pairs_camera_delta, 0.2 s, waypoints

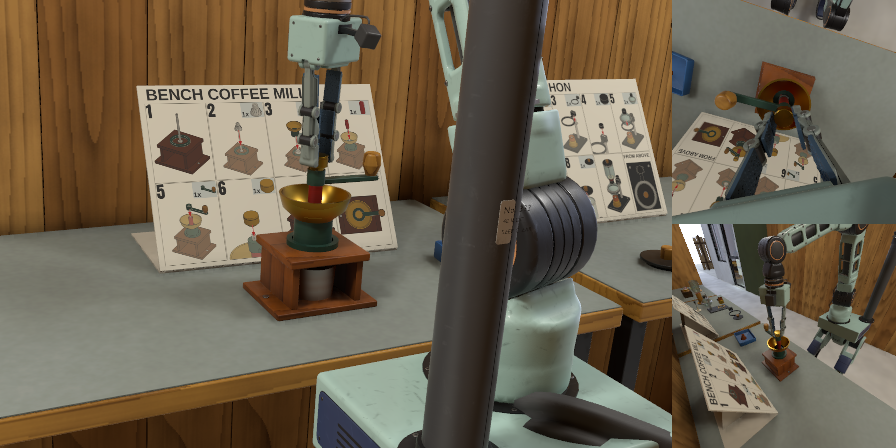R -26 -106 1236, -7 95 30, -52 22 -82, 28. Base. Camera 506, 7 -95 -31

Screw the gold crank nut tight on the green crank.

position x=+1 y=-1 z=-1 rotation rx=-0.1 ry=-0.1 rz=-0.1 grip=-8 | base forward=+0 left=+0 turn_left=+0.0
